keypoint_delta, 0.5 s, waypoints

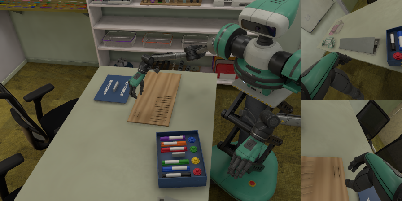R -143 1069 1380, -2 100 -3, -75 -3 -66, 27, tips 15 26 125, 24 68 125, 7 68 126, -10 40 66, -21 39 60. L 300 951 740, -1 100 0, 79 1 62, 96, tips 15 12 123, 21 -106 124, 4 -106 125, -13 -107 122, -28 -104 102. Base. Camera 1196, -4 63 78, 100 6 0

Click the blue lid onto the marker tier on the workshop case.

R420518641466503475454490523t500500500i500500500m500500500l499500499 B500500500
